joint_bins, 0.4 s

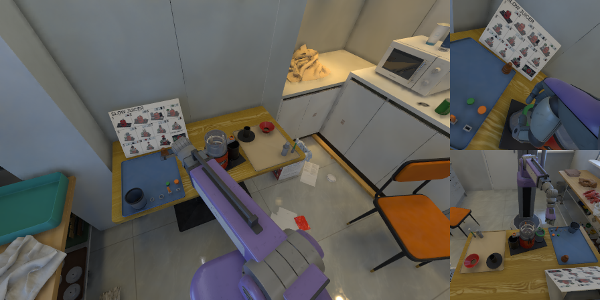R joints -15 83 36 -13 -51 23, 646 143 924, -6 0 -100, 100 -5 -6, 10, tips 17 27 104, 17 68 105, 6 36 87, -9 32 79, -18 32 70. Torso joints 694. Base. Head -20 49. Camera 29 145 1672, 62 -23 -75, -35 -94 0

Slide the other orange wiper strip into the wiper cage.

97 105 134 97 138 184 27 128 128 128 128 128 128 128 128 128 128 128 128 128 128 128 128 128 128 128 128 128
